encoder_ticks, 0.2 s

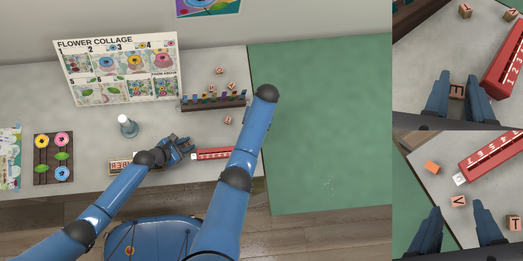R joints 27 34 49 -2 -103 -6, 492 -439 83, -32 12 -94, 37 93 0, 44. L joints -39 16 56 39 -30 129, 485 -205 31, 35 -69 -64, -89 -45 0, 25. Torso joints 845. Base. Camera 198 -206 1383, 24 -2 -97, -9 -100 0
2360,2434,2607,2022,879,1979,44,1602,2226,2685,2490,1708,3517,25,845,0,0,2048

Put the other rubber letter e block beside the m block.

2360,2434,2607,2022,879,1979,44,1602,2224,2693,2483,1702,3525,14,845,0,0,2048
